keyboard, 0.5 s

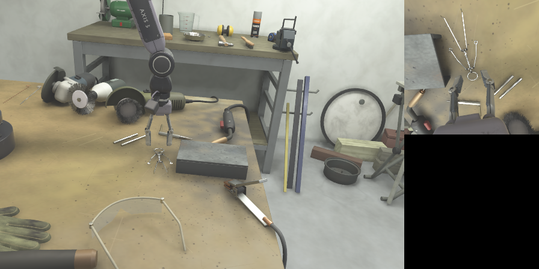R -79 380 755, 0 100 0, -99 0 -15, 40. Camera 424, 4 43 90, 100 -8 0

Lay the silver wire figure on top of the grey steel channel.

> f24 w1
